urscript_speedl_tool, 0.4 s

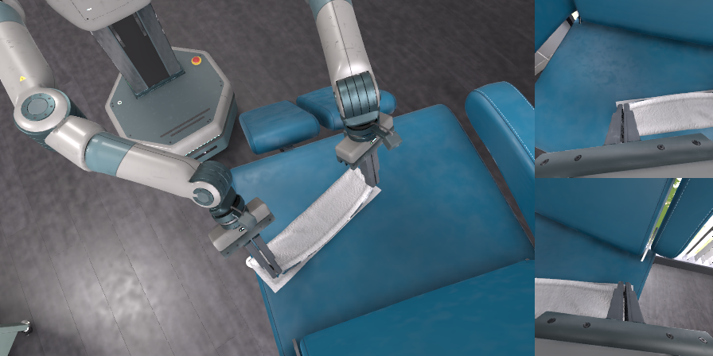R -31 750 60, 43 72 -55, -79 0 -62, 4. L 209 746 269, 29 90 -31, -73 0 -68, 3. Camera 1472, -6 93 35, 100 6 0

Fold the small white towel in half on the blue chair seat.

speedl(in_tool([0.091, -0.022, -0.144, 0.07, -0.17, -0.08]), a=5) # right
rq_move(248) # right
speedl(in_tool([0.139, -0.015, -0.113, -0.22, 0.42, 0.29]), a=5) # left
rq_move(251) # left
